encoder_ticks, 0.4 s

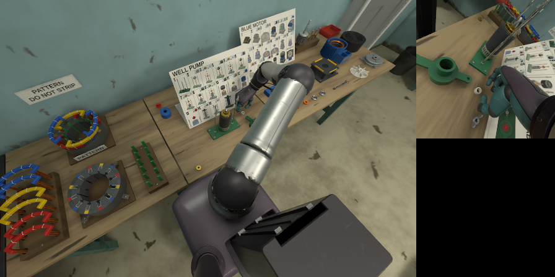R joints 64 74 28 56 -4 82 -137, 431 -361 26, 0 0 -100, -1 100 0, 15, tips 18 26 106, 17 68 107, 6 44 74, -10 40 66, -22 39 59. Torso joints 670. Base. Head -31 60. Camera -1 117 779, 43 -25 -87, -51 -86 0
2775,2885,2371,2688,2007,2984,492,15,18,26,106,17,68,107,6,44,74,-10,40,66,-22,39,59,670,0,0,2048,1699,2733

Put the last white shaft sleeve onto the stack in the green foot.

2780,2895,2368,2694,2005,2967,487,15,17,26,106,17,68,107,6,44,75,-10,40,66,-21,39,60,670,0,0,2048,1699,2733
